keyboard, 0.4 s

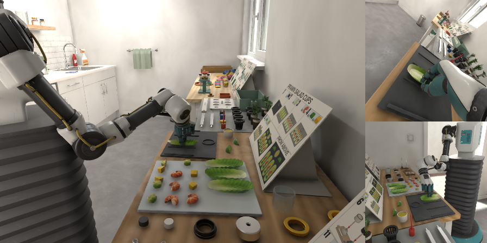R -12 401 917, 2 99 11, 18 -11 98, 0, tips 14 39 124, 23 52 125, 6 53 125, -10 43 56, -22 42 51. Base. Camera 434, -1 32 95, 100 2 0

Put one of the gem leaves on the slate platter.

> f3
